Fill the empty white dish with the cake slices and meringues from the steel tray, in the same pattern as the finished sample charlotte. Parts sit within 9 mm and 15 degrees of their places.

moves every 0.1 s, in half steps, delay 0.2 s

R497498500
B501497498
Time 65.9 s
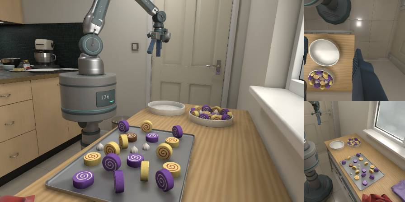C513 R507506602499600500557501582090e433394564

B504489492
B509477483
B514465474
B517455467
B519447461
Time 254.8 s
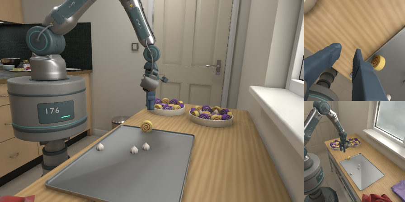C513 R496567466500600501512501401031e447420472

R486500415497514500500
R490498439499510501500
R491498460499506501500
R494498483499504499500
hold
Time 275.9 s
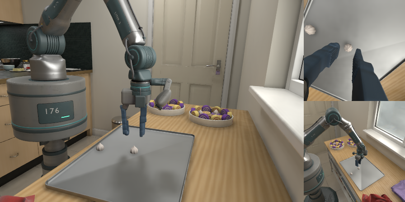C513 R488570402500600501600500507035e441429435

hold
hold
R499516501
R499536501
R499552499
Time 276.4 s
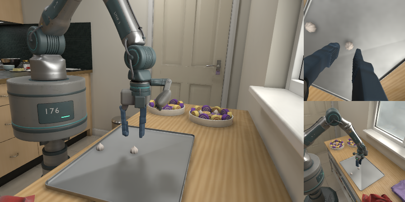C513 R488570402500600500600500507035e441430435

R499552499
R494542500500500500500
R492526500
R490512499
R490506501500500500492
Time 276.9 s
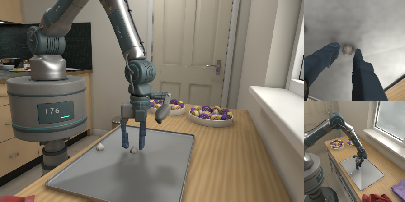C513 R488582402499600501600501507035e445438432

R493504501
R497506500
hold
hold
hold
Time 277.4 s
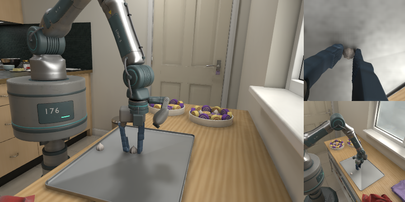C513 R487585402499600501600501507027e446439431

hold
hold
R497498500500500500497
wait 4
R499490501
R497478503
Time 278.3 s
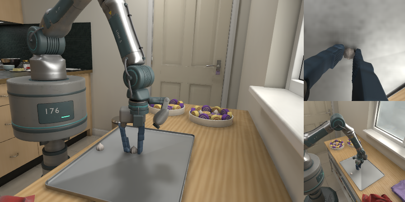C513 R487585402499600501600501507024e446439431

R500458508
R504444518500498500500
R513432538500492500500
R519432561500488500500
R530444589500484500500
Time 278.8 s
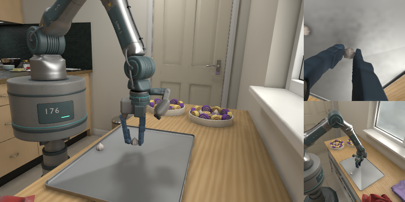C513 R488574406499600501600501510024e443431436

R538464612500480500500
R543484622500478500500
R543494624501478499500
R541498623503478500500
R541498623503478500500
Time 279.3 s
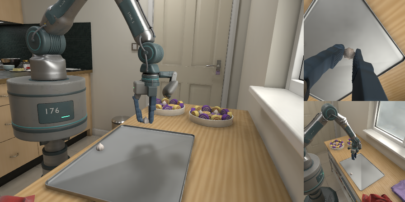C513 R498566433499600499596501527024e446424454

R543498622501478499500
R544498623501478499500
R544498623501478499500
R544498623503478500500
R541498623503478500500
